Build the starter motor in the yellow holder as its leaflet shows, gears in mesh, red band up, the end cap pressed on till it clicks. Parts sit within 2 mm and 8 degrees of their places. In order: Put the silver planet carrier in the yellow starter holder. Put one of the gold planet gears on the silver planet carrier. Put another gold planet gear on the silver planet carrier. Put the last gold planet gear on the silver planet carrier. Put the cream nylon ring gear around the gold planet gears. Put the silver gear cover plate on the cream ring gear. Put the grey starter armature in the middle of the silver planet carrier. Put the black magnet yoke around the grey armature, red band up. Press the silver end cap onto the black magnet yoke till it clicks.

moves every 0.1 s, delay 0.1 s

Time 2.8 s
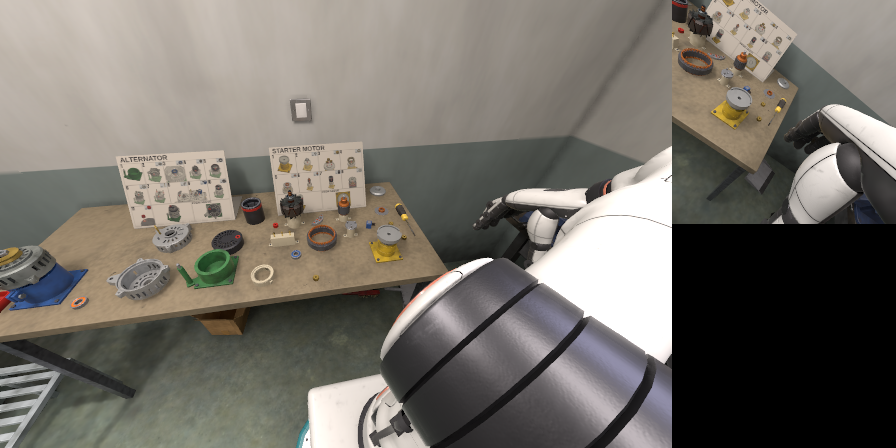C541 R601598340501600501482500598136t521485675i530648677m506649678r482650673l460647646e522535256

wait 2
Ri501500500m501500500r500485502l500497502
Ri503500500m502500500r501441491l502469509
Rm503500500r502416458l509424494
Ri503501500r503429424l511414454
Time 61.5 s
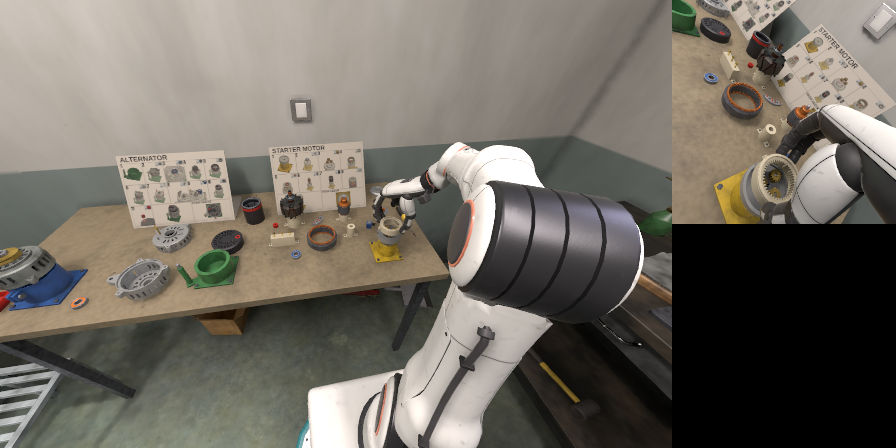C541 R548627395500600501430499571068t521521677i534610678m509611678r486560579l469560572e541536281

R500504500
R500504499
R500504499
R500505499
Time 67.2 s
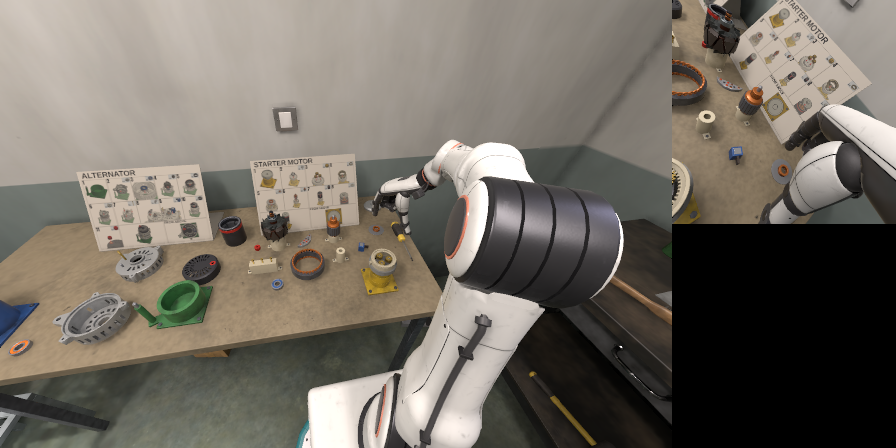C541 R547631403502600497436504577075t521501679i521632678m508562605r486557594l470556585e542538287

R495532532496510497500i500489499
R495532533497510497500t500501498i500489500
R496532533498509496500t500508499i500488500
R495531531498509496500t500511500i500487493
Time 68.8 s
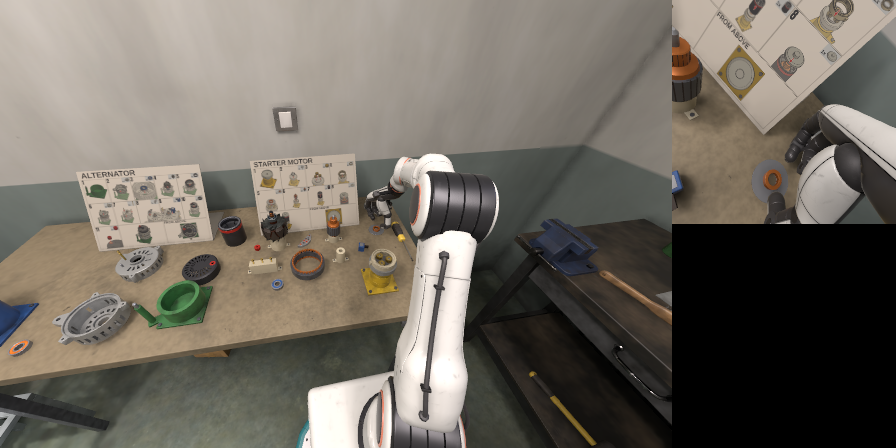C541 R544655427508599485458517589026t524533656i524598656m508562605r486557594l470555585e542551313

R501511499t499501500i500497499m500500499r500500498l501501499
R501514499t500501499i500501500m500500501r500500499l501500500
R501514499m500500501
R500510499
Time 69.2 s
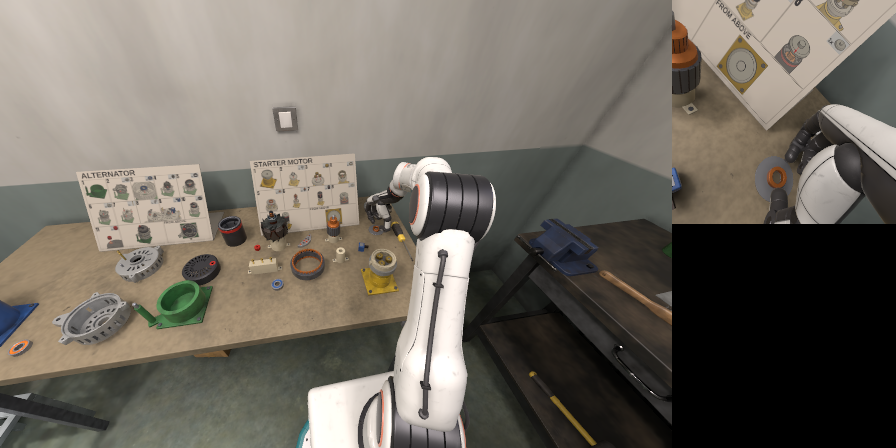C541 R544661427508599485458517589024t524535655i524598656m508562606r486557593l470555585e543552315

R500504499
R500501499
Ri500500501
hold
Rt500502501i500499501
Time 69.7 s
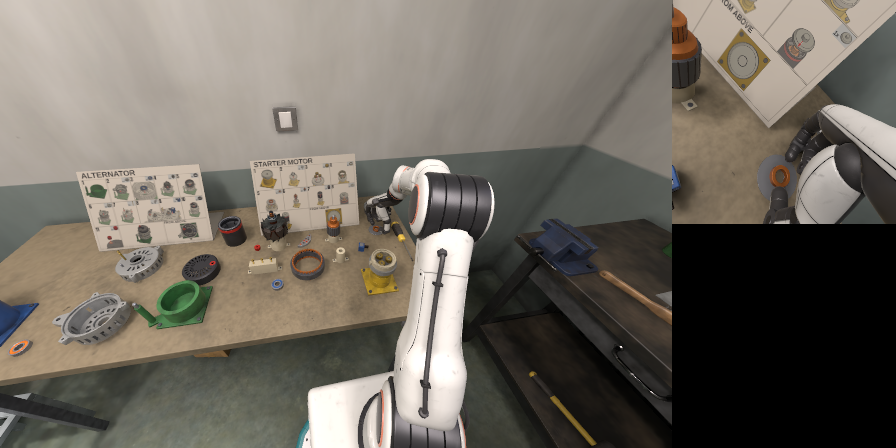C541 R544662427507599485458516589024t524535654i524598656m508562606r486557594l470555585e543552315

R499500498t500506500i500496500
Ri500495500
Ri500495500
Ri500496500
Rt500501500i500496500
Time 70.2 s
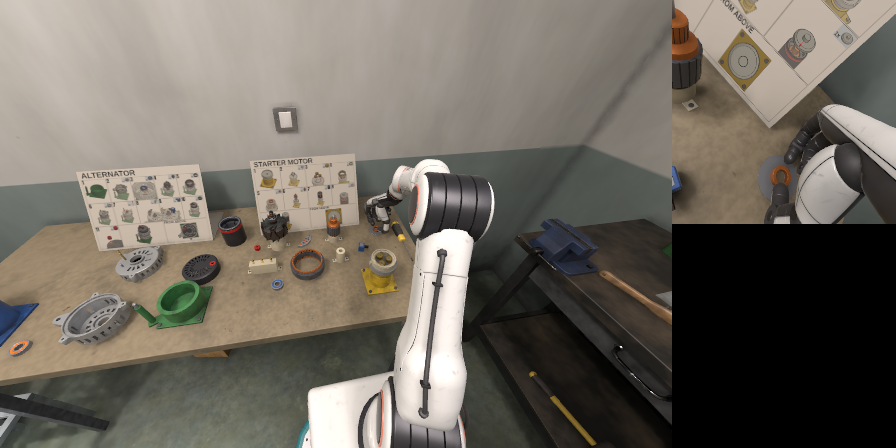C541 R544662427507599485458517589016t524541654i524593656m508562606r486557594l470555585e543552315

Rt500502500i500496500
Rt501503500i501496500
Rt500503500i500495500
Rt500498500
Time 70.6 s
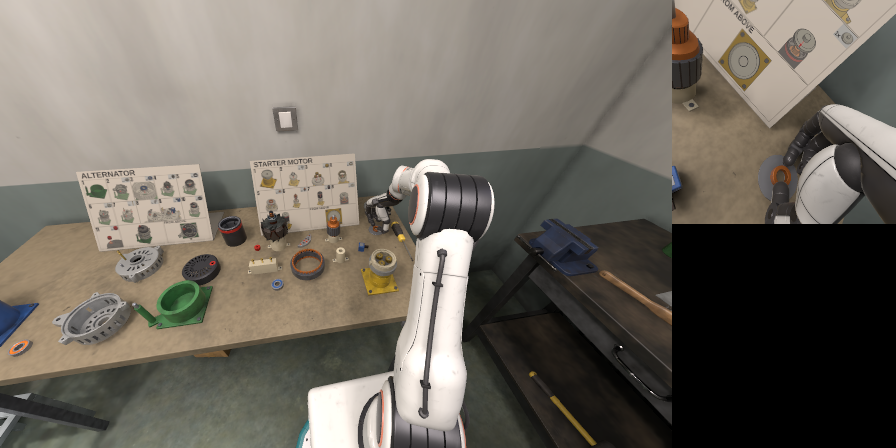C541 R544662427508599485458517589012t524542654i525589656m509562605r486557594l470555585e543552315

Ri500499500
Rt500502499i500498499m500500499l500500499
Rt501506498i501496498m500500496r500501496l500500497
Rt501508497i501494497m500500495r500500496l501500496
Rt501508498i501493498m500500495r500500496l501501496
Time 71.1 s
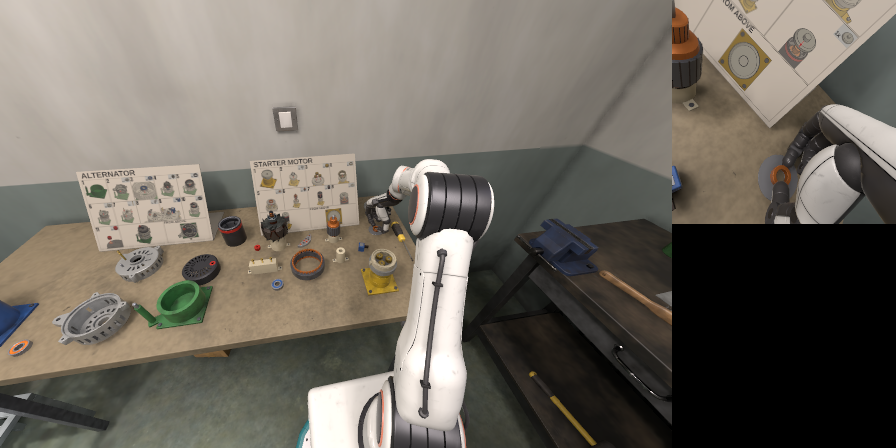C541 R544663427508599485458517589011t524543654i525587656m509562602r486557591l470555582e543552315

Rm500500495r500500496l501501496
R500494499m500500496r500500496l501501496
R500488498i501493497m500500496r500501496
R499479491m500500496r500501496l500501497
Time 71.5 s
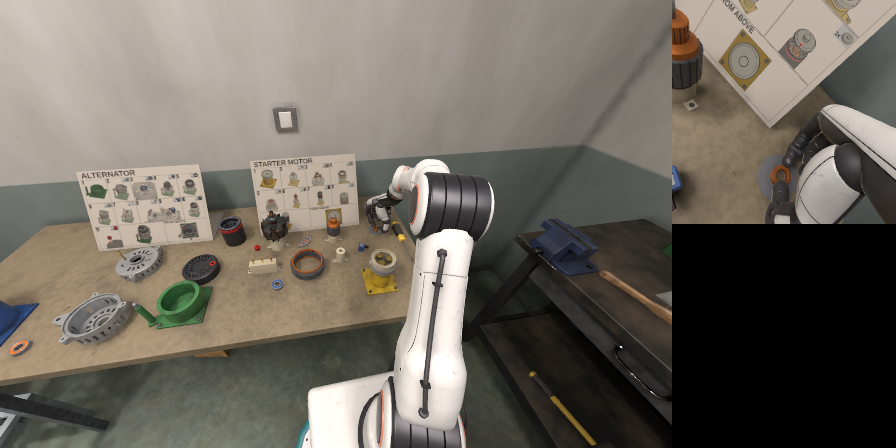C541 R544661426508599485458517589010t524543655i525587657m509562597r486557586l470556578e542552314

R498472481m500500496r499501496l500501497
R497469469500499500500m500500496r499501496l500501497
R496469461500498500500m500501496l500501497
R496469457
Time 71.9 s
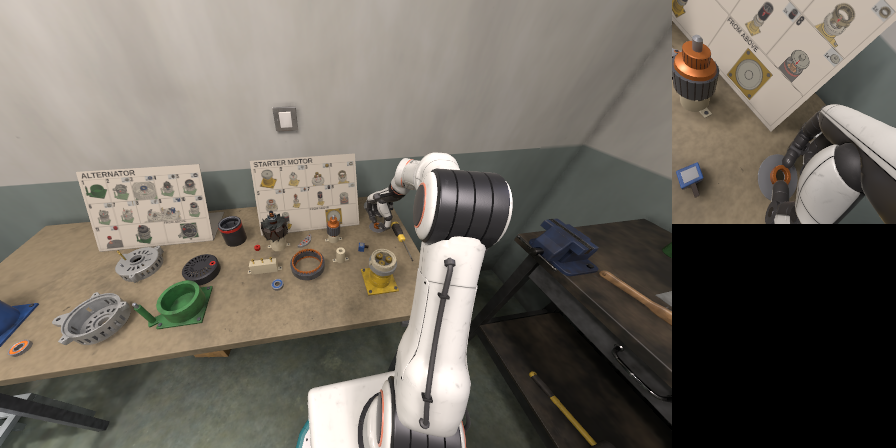C541 R543650417508599486457516589010t524543655i525587656m509562592r486558582l470558574e540543301

R495469456499498500500m500502498r500502498l500501499
R495470456498498500500
R496471456498498500500
R496471455498498500500
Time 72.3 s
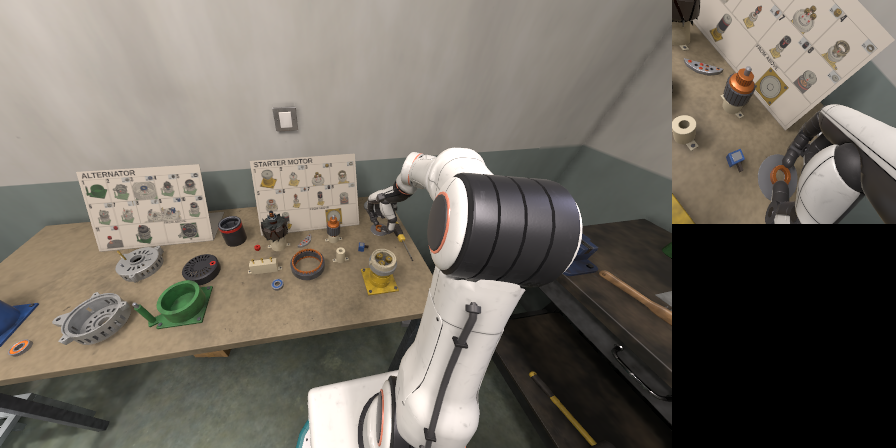C541 R541637398508599487455515588012t524543655i525587656m509564589r486560580l469559573e537536281

R495471455498498501500
R495478452498498501500
R495488450498498500500
R495497452498498500500
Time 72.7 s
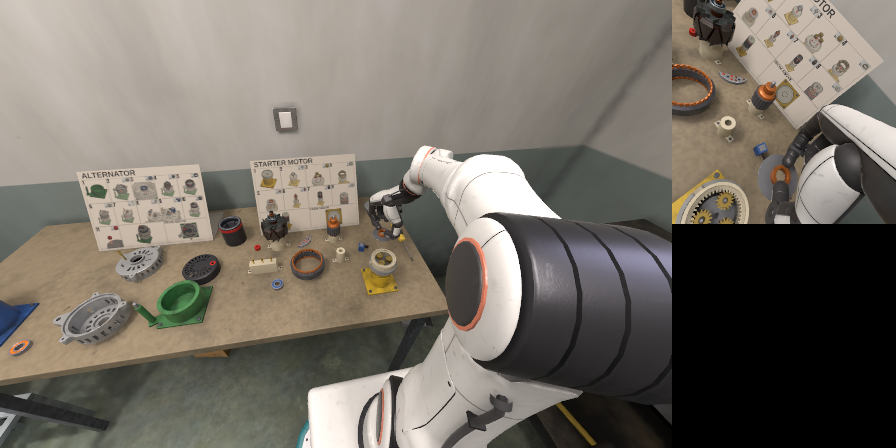C541 R539627378508599488453515587012t524543655i525587656m509564589r486560580l469559573e533534259

R496502459498498500500
R498507472
R499509484
R499507494
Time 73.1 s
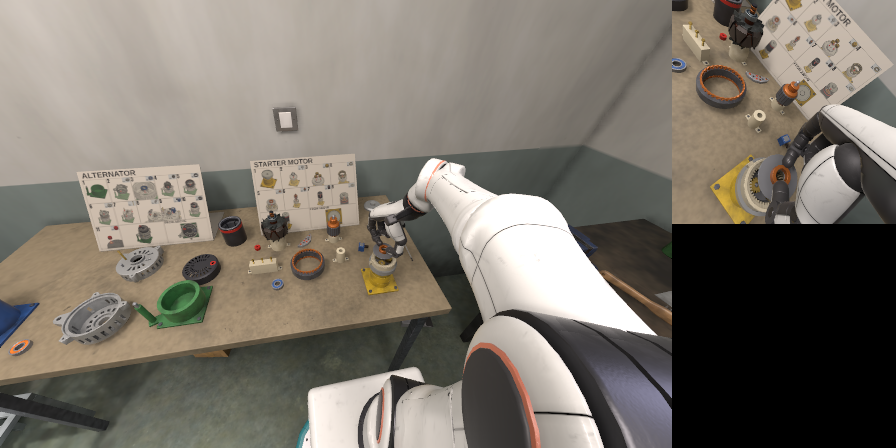C541 R538629364509599488451515586012t524543655i525587656m509564589r486560580l469559573e531535248

R500503498
hold
hold
hold
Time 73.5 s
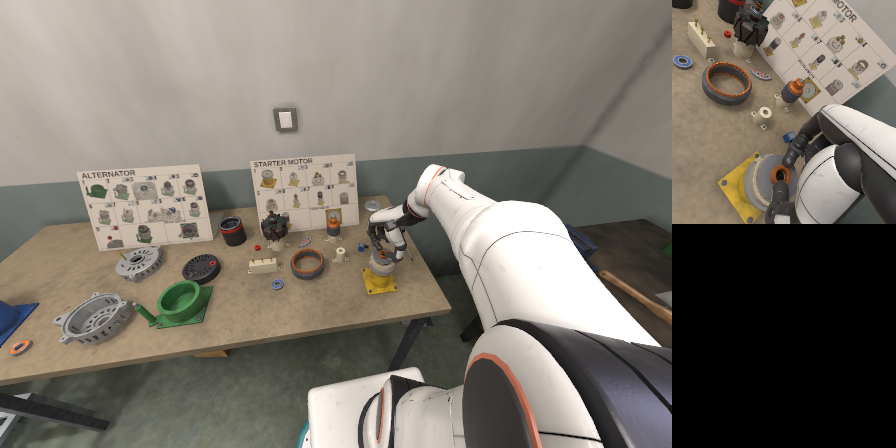C541 R538630363509599486451516586012t524543655i525587656m509564589r486560580l469559573e531535248

R500500500
R501502500499499500500
R501504501
R502505501
R501504500
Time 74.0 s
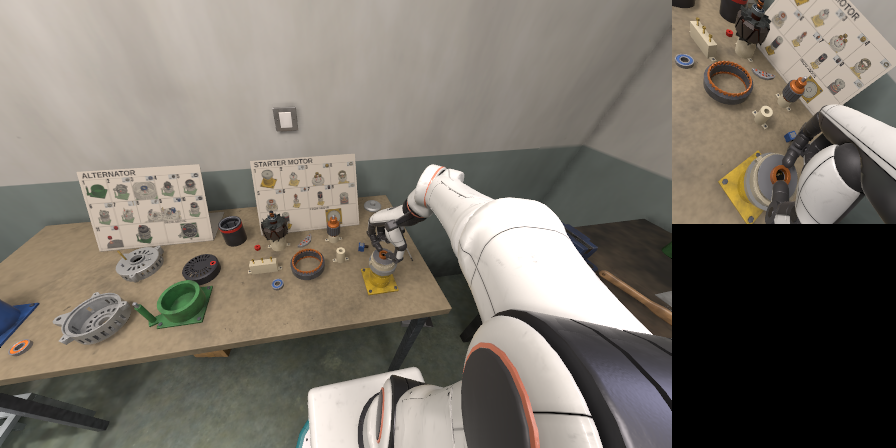C541 R538631363509599485450517585012t524543655i525587656m509564589r486560580l469559573e531535250

R501504499
R500504499
R500504500
hold
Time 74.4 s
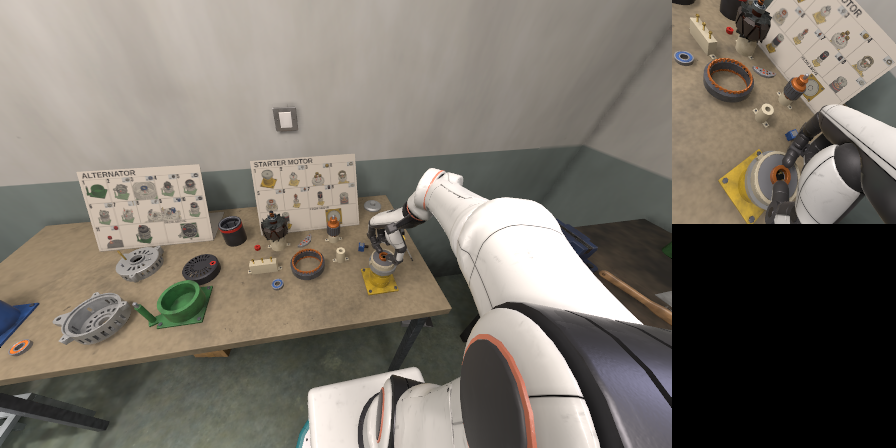C541 R538634363509599485450517585012t524543655i525587656m509564589r486560580l469559573e531535251

hold
Rt500505498i500496499
Rt500501500i500499500
R501500500t500499500i500501500
R501498500t500498500i500502500
R500495500t500497500i500503500
R500490500t500497500i500503500
R500483499t500495500i499507500m500498506r500500504l500499502
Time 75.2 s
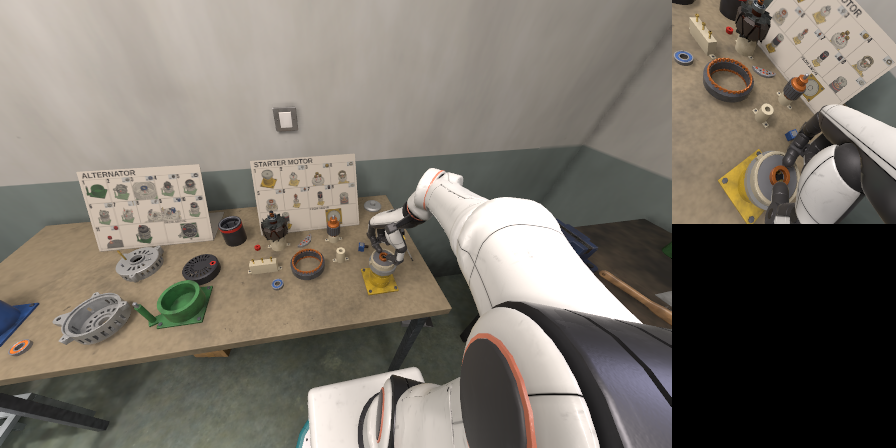C541 R538632363509599485450517585015t524540655i525589656m509564589r486560580l469559573e531535250

R501479499t500497500m500497510r500498505l501497508
R500482500i499505500m500497511r500496507l500499506
R500488500m500500509r500498508l500499503
R500494500m500501506l500500502
